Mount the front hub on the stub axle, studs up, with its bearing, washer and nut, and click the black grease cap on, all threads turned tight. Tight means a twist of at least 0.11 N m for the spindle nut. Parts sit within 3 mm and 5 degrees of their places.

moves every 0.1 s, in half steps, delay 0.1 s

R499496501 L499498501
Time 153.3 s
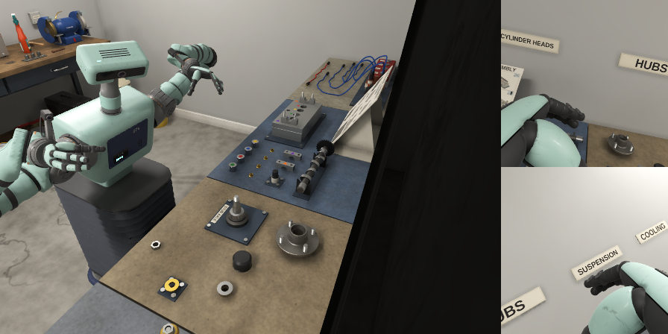C535 R419592387599509510512471405080t513490603i518589604m503590605e320640378 L462604501504551414401512502081t513510603i518411604m503411605e450607608

B501498504
B504494514
B509488528
B513482542
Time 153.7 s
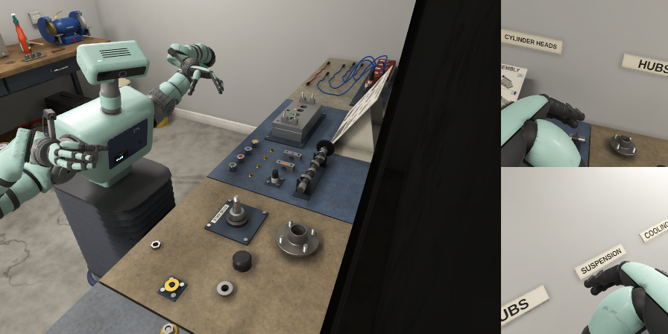C535 R423592387599509513515471406080t513490603i518589604m503590605e322639376 L462604502507551414401512499081t513510603i518411604m503411605e449607608

B516477553
B519473562
B522471568
B523470571
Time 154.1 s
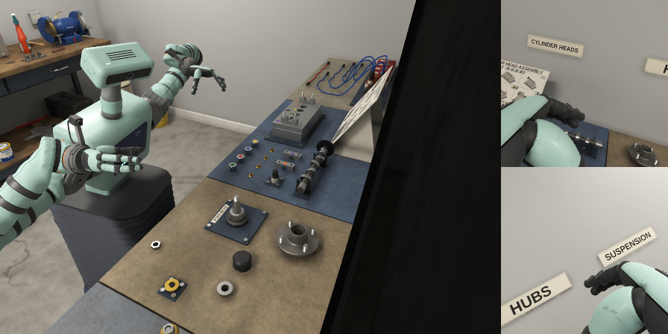C535 R445592386595509529531471409080t513490603i518589604m503590605e346639360 L465604506521552417402512482081t513510603i518411604m503411605e434607609

R499498503 B523469571
B522470569
B520473564
B517477555
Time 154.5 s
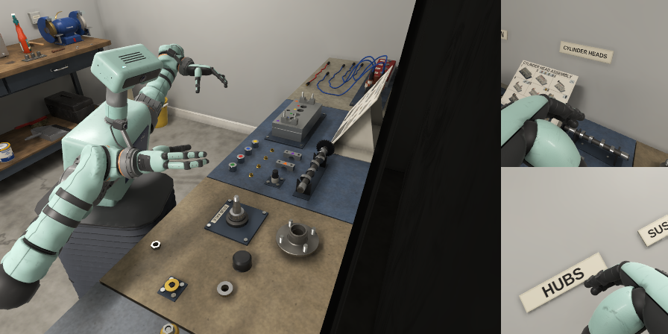C535 R474592390587509549550471418080t513490603i518589604m503590605e382639344 L467604512539552424408512461081t513510603i518411604m503411605e414607606

B513482543
B509487531
B505492518
hold
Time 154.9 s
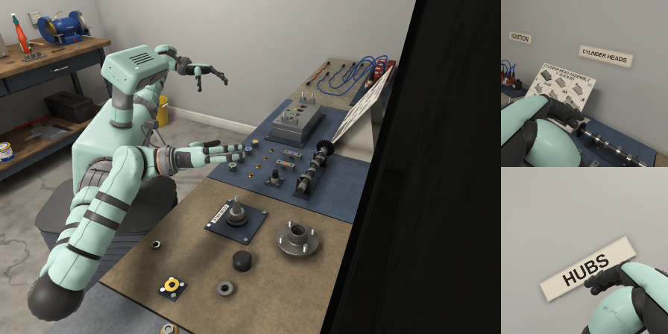C535 R489592396580509559559471425080t513490603i518589604m503590605e406639339 L467604516548552429414512451081t513510603i518411604m503411605e402607603

hold
hold
hold
L500498500
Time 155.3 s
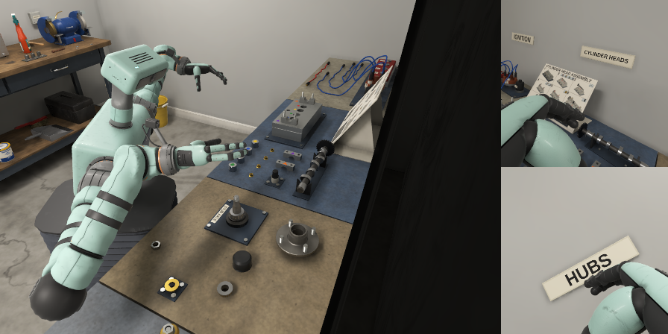C535 R488592397580509560559471425080t513490603i518589604m503590605e408640338 L466604516548551429414512450081t513510603i518411604m503411605e401607602

hold
hold
hold
hold
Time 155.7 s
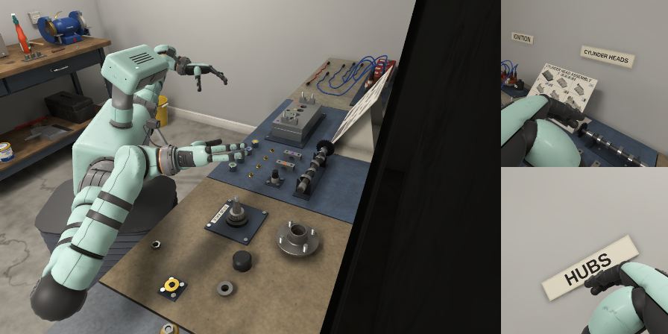C535 R489592397580509560559471425080t513490603i518589604m503590605e408640338 L467604516548552429414512450081t513510603i518411604m503411605e401607602

R496490501 L496490501
R494478500e500484500 L494478500e493480498
R492464500499500498500e494470500 L494466500499500498500e485460498
R490454501e490456501 L492456500e479448498
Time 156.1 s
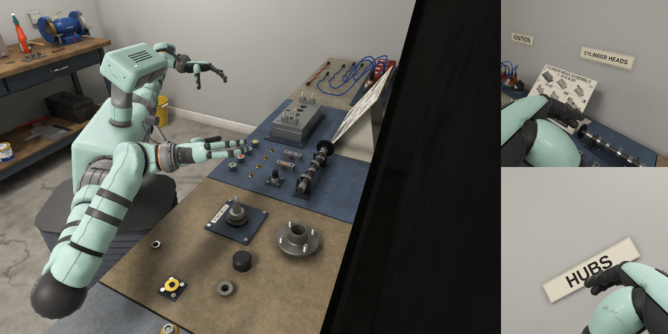C535 R489589397580509560559471425080t513490603i518589604m503590605e409638338 L466601516548551429414512450081t513510603i518411604m503411605e401606602

R492450500e492448500 L492450500e480444496
R496446499e492442500 L496446501e482440495
R500448500500500500500e489442499 L500450500e481440493
R500456500e489448499 L501456502e479442494
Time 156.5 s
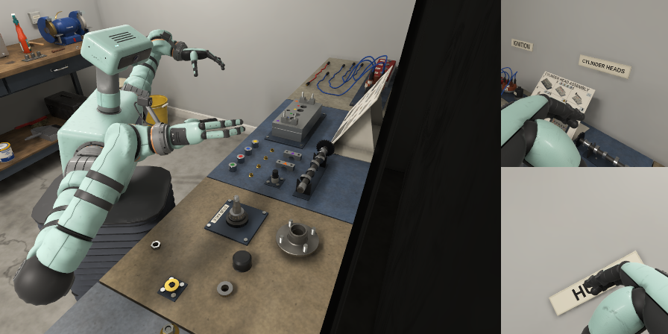C535 R487577397580508560559470425080t513490603i518589604m503590605e407627338 L465590516548551429414512450081t513510603i518411604m503411605e396593601

R500456500e489448499 L499456502e477442494
R498454501e489446499 L498454501e479440494
R496456501e490448501 L498456501e481442493
R498462501e490454501 L498462501e482446495
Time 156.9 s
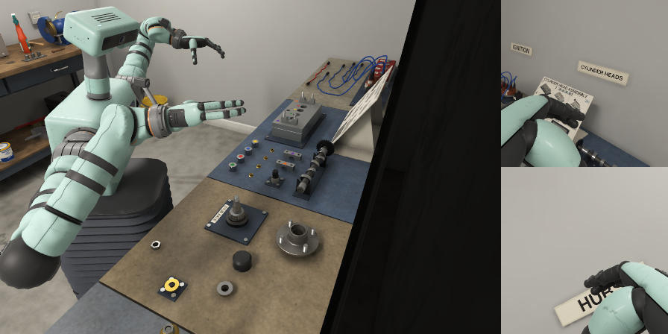C535 R487568397580508560559470425080t513490603i518589604m503590605e404615338 L465580516548551429414512450081t513510603i518411604m503411605e391580600

R500462500e492454500 L498462501e483446493
R500458500e492452500 L501460502e483446493
R498460501e494452500 L501460502e483446493
R498462501e494456500 L498462501e485446492
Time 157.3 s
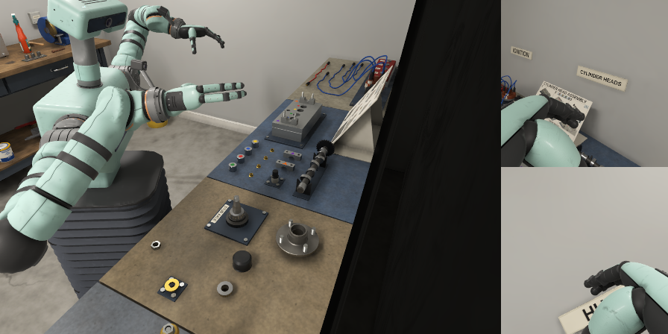C535 R488560397580508560559470425080t513490603i518589604m503590605e402604338 L466572516548551429414512450081t513510603i518411604m503411605e387568598

R498460501e494454500 L498458501e485444492
R500458500e494452500 L499458502e483442491
R500460500501500502500e496452501 L501460502e482440489
R501466502e496458501 L500466500e484440488
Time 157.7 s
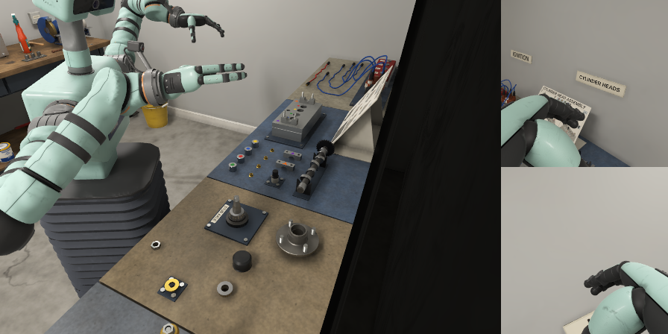C535 R488551397580508560559470425080t513490603i518589604m503590605e401594338 L466563516548551429414512450081t513510603i518411604m503411605e384556597

R501474502e496468499 L500476500e486446490
R500486500 L500486500501500502500e489464493
Le494486495
L499498503
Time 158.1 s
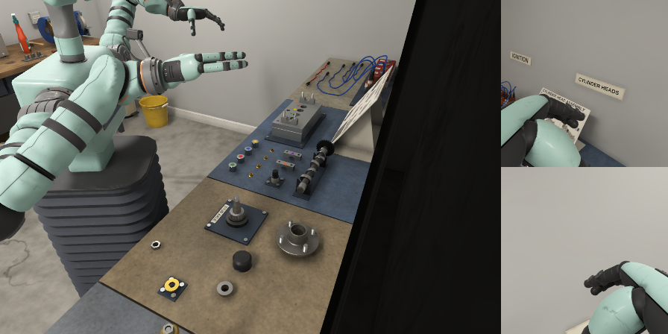C535 R489547397580509560559471425080t513490603i518589604m503590605e400587338 L466559516548552429414511451081t513510603i518411604m503411605e381544595

hold
hold
hold
R496496501 E493509
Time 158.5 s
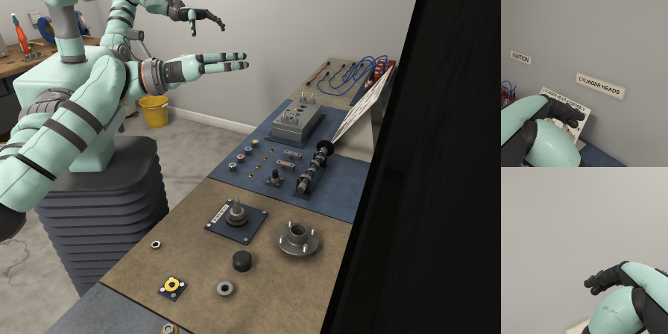C535 R489547397580509560559471425080t513490603i518589604m503590605e400587338 L467559516548552429414511450081t513510603i518411604m503411605e381545595

E473532
E448562
E430583
E428586
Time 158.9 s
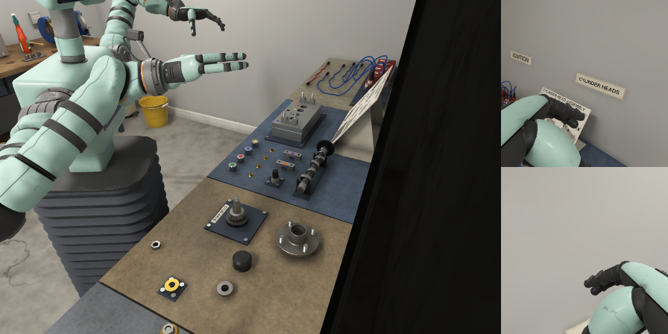C535 R489547397580509560559471425080t513490603i518589604m503590605e400587338 L466559516548552429414511450081t513510603i518411604m503411605e381545594

E444567
hold
hold
hold
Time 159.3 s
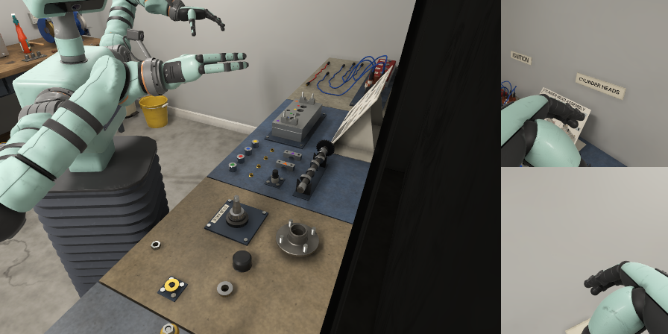C535 R489547397580509560559471425080t513490603i518589604m503590605e400587338 L466559516548552429414511450081t513510603i518411604m503411605e381545594

hold
hold
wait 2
R504514502497500505500
R514536502493500511500
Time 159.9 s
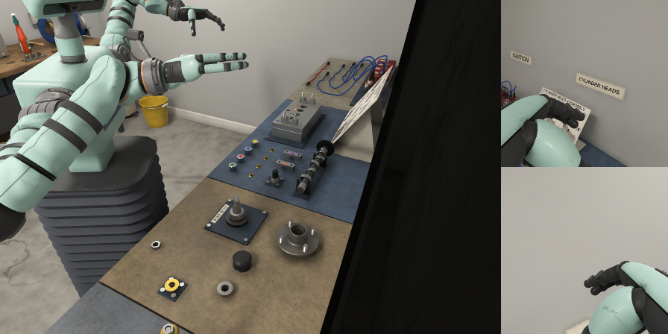C535 R489548397580509560560471425080t513490603i518589604m503590605e400587338 L466559516548552429414511450081t513510603i518411604m503411605e381545595

R522556503490498516500
R531572503486498521500
R534582504486498524500
R537586504486498524500
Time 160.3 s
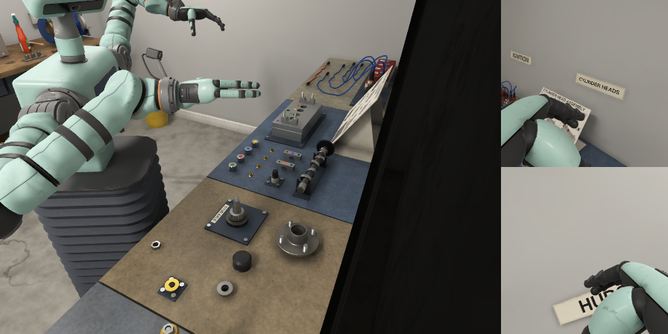C535 R495563397577525559564473428080t513490603i518589604m503590605e399586338 L466559516548552429414511450081t513510603i518411604m503411605e381545595

R537588504484498525500
R537588504484496525500e526488507
R537588504486496527500e536508507
R538588503486498527500
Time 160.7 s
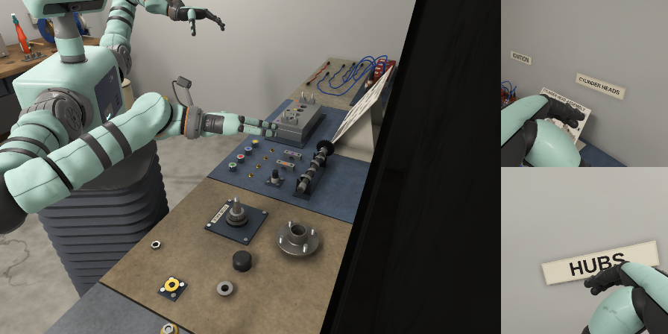C535 R504584398569546557571478433080t513490603i518589604m503590605e403583339 L466559516548552429414512450081t513510603i518411604m503411605e380545594

R537590504484498525500
R537590504484498525500
R537590504484498525500
R534590504486498524500
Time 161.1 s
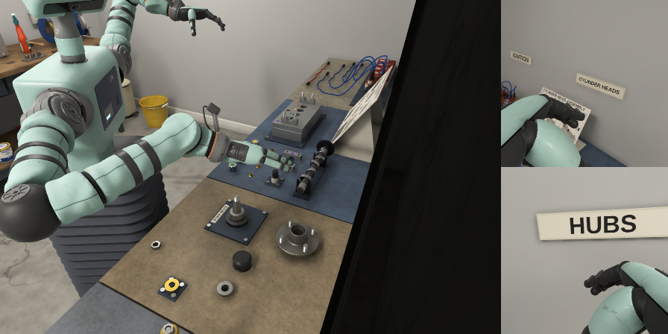C535 R512606398557564552575485436080t513490603i518589604m503590605e413590342 L467559516548552429414511450081t513510603i518411604m503411605e380545594

R532590505486498524500
R535590505486498524500
R535590505486498521500
R534590504486498521500
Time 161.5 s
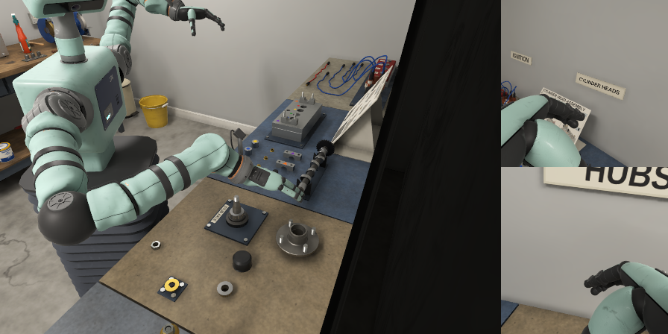C535 R520627399542579545579492439080t513490603i518589604m503590605e423598347 L466559516548552429414512450081t513510603i518411604m503411605e380545595

R531582503488498520500
R525568503489498519500
R518550501492498512500
R511530501495500507500
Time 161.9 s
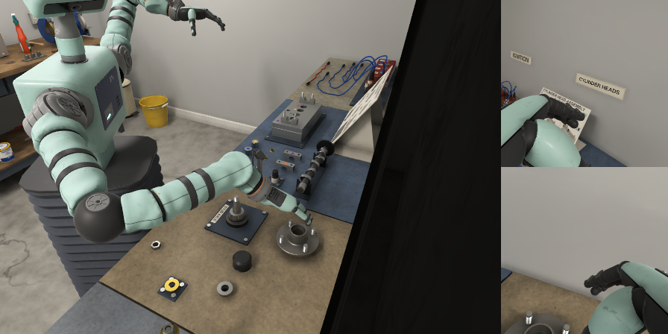C535 R527646400529588538581499441080t513490603i518589604m503590605e432604354 L467559516548552429414511450081t513510603i518411604m503411605e380545595

R506512501498500504500
R500502500498500501500
hold
hold
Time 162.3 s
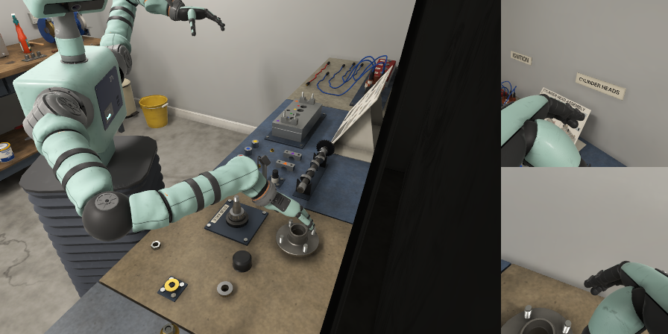C535 R528649400527589537581500441080t513490603i518589604m503590605e435606357 L466559516548552429414511450081t513510603i518411604m503411605e380545595

hold
hold
R497494502
R496492501
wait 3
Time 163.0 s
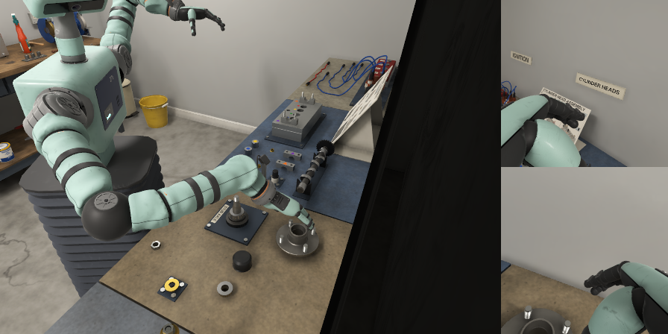C535 R528648400527589537581500441080t513490603i518589604m503590605e434605356 L467559516548552429414511450081t513510603i518411604m503411605e380545595

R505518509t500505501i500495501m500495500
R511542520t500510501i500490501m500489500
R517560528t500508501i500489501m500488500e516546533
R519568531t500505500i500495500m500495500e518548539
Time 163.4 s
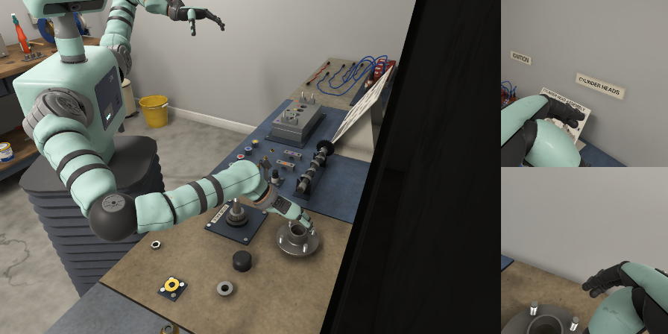C535 R530655403527589537581500441072t513497605i518581606m503582605e436608359 L466559516548552429414511450081t513510603i518411604m503411605e380545595

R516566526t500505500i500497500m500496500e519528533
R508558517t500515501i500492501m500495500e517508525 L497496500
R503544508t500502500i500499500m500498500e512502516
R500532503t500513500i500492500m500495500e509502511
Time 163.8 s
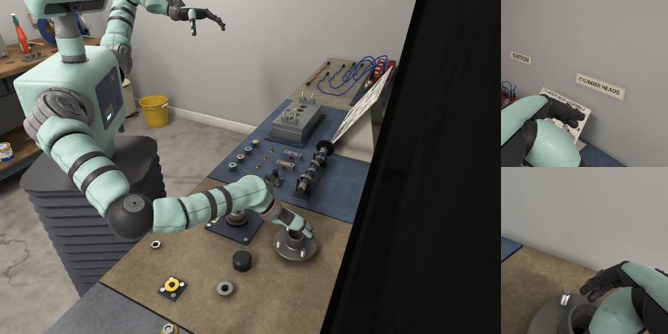C535 R533669407527589537581500441057t512505605i518574606m503575605e440615366 L467559516548552429414511450081t513510603i518411604m503411605e380545594

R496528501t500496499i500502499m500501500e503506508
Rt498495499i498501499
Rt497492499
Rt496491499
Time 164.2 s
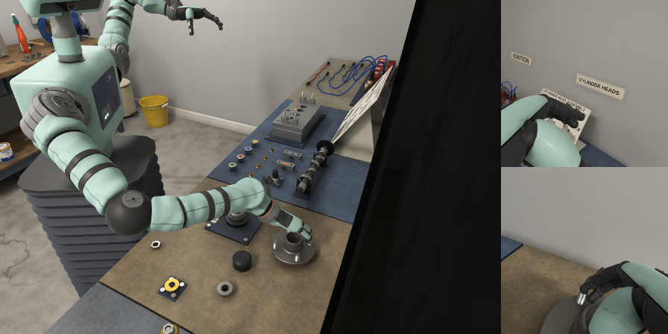C535 R532670407528589537581499441058t514505604i519578605m503576605e441614366 L465559517548551429414512450081t513510603i518411604m503411605e380544594

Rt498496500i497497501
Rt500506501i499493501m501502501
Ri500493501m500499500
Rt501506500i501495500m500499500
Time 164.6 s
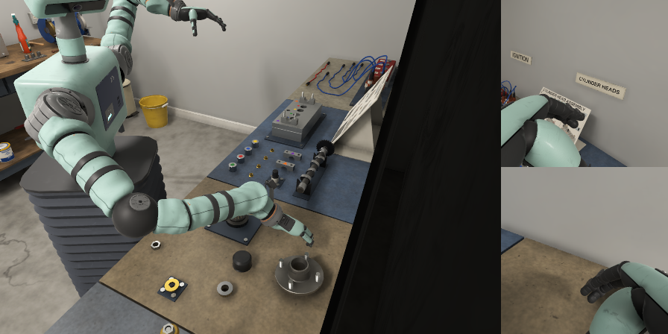C535 R534674408527589537581500441059t512502604i517574605m503575605e441615367 L468559516548552429414511450081t513510603i518411604m503411605e380545594

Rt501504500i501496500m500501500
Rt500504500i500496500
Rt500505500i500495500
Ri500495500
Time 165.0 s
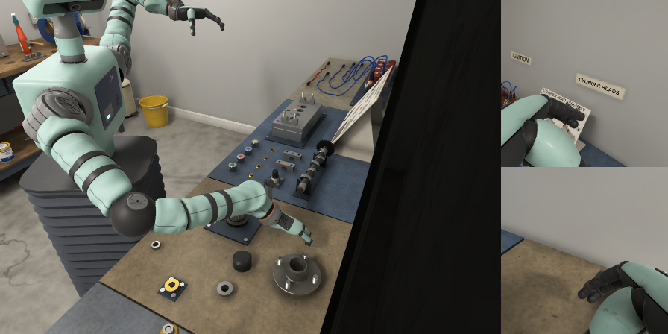C535 R533673408527589537581500441051t513508605i518568606m503575605e441615367 L466559516548552429414512450081t513510603i518411604m503411605e380545595

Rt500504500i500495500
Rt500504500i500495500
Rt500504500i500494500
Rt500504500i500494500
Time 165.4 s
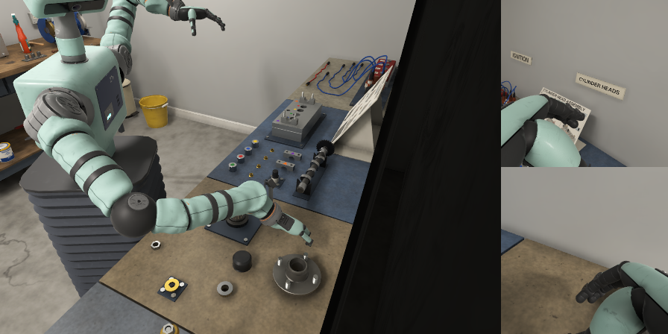C535 R533673408527589537581500441043t513513605i518562605m503575605e441615367 L467559516548552429414511450081t513510603i518411604m503411605e380545594

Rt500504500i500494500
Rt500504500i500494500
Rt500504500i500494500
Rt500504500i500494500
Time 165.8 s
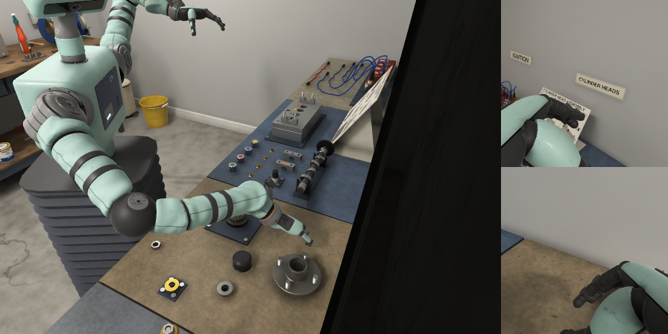C535 R533673408527589537581500441035t513517605i518554606m503575605e441615367 L467559516548552429414511450081t513510603i518411604m503411605e380545594

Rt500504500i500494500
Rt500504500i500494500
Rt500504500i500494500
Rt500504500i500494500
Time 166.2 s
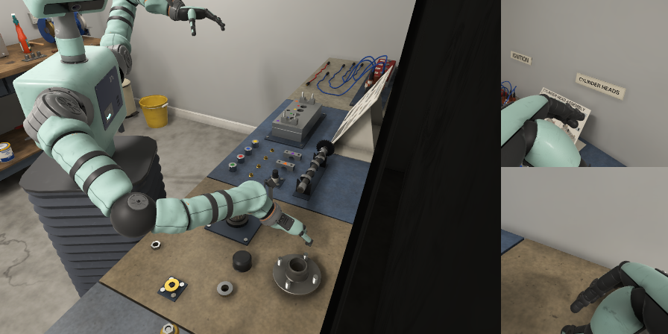C535 R533673408527589537581500441027t513522605i518547606m503575605e441615367 L467559516548552429414511450081t513510603i518411604m503411605e380545594

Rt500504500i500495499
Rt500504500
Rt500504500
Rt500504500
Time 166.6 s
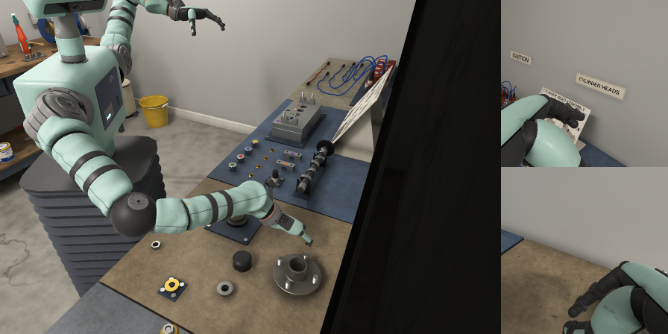C535 R533673408527589537581500441019t513526605i518541605m503575605e441615367 L467559516548552429414511450081t513510603i518411604m503411605e380545594

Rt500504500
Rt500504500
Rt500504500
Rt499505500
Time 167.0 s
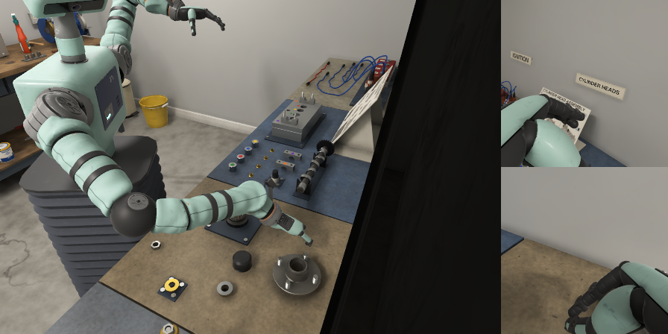C535 R533673408527589537581500441015t513531605i518542605m503575605e441615367 L467559516548552429414511450081t513510603i518411604m503411605e380545594

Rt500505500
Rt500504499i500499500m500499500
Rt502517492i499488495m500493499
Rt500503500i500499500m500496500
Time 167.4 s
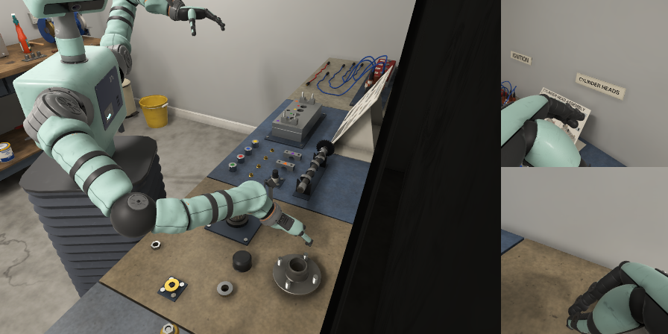C535 R533673408527589537581500441012t513534605i518543606m503575605e441615367 L467559516548552429414511450081t513510603i518411604m503411605e380545594

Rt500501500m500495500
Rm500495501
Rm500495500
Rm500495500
